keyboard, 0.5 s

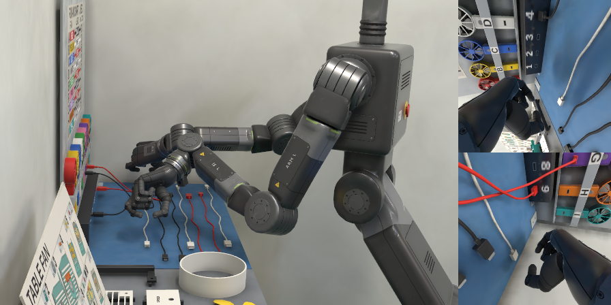R -230 548 2002, -10 64 76, -99 0 -13, 14, tips 17 26 107, 17 68 108, 6 43 74, -10 41 66, -21 39 59. L -163 532 1515, 8 64 -76, 100 -1 9, 11, tips 17 -28 106, 17 -65 108, 6 -43 74, -10 -40 66, -22 -39 60. Base. Camera 601, 1 23 97, 100 -6 0

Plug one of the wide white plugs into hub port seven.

R> f14 w3 e2 x1 L> d2 f25 s4 q4
